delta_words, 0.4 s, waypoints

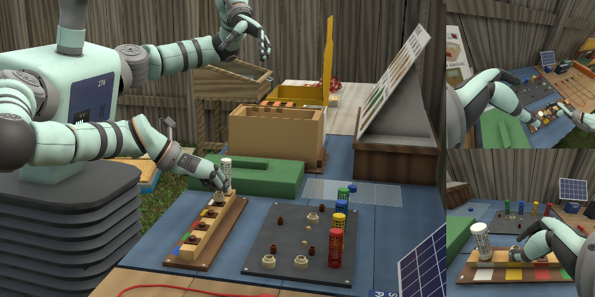R -11 427 1144, 43 76 48, 79 -6 -60, 11, tips 12 22 105, 13 56 106, 6 37 62. L 44 165 1340, -37 62 -69, -92 -13 38, 81, tips 13 10 103, 18 -89 104, 3 -89 105. Base. Camera 1351, 0 29 96, 100 0 0

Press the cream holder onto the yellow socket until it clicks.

R right 0 close 5t501502500i501495500m500500500 L right 0 B500500500
